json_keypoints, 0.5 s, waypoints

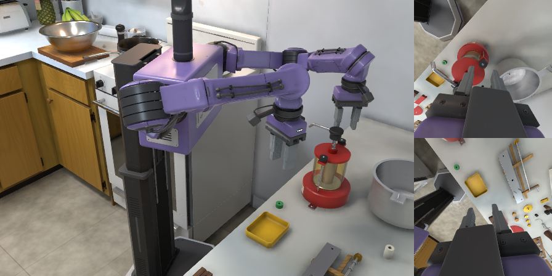R 419 -247 1100, 0 0 -100, 76 -65 0, 41. L 559 79 1058, 0 0 -100, 95 33 0, 40. Base. Camera 528 -1101 1662, -29 81 -51, 94 34 0
{"right": {"points": [418.7, -247.3, 1220.5, 396.2, -227.4, 1100.5, 442.2, -266.7, 1100.5]}, "left": {"points": [558.8, 78.9, 1178.0, 587.6, 88.8, 1058.1, 530.6, 69.2, 1057.9]}, "base": [0.0, 0.0, 0.000]}

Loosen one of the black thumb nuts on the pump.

{"right": {"points": [418.7, -247.6, 1220.4, 396.2, -227.6, 1100.4, 442.2, -266.9, 1100.4]}, "left": {"points": [559.3, 78.7, 1123.0, 589.5, 82.3, 1003.1, 529.7, 75.3, 1002.9]}, "base": [0.0, 0.0, 0.001]}
